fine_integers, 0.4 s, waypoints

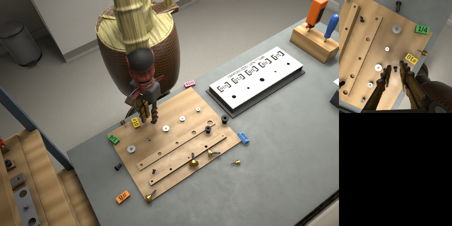R 443 -135 61, 5 -8 -100, -82 -57 0, 26. Base. Camera 1026 -256 891, -55 19 -81, 45 89 -9
44332,-13498,6097,27439,-14297,1188,2616,0,0,0

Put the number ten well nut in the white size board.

44309,-13431,3055,27787,-14247,464,2616,-3,9,0
